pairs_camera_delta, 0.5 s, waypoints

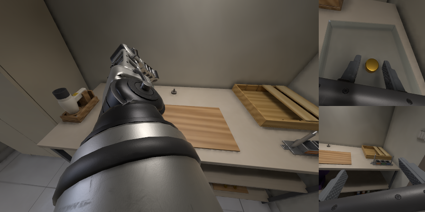R 309 307 -129, 38 -55 74, 85 -12 -52, 110. L -196 -125 796, -76 31 57, 29 -63 72, 46. Base. Head 75 41. Camera 476, 0 -75 -66

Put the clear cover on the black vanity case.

L: position x=+0 y=-12 z=-10 rotation rx=-0.1 ry=+0.1 rz=+0.0 grip=-28 | base forward=+0 left=+0 turn_left=+0.0
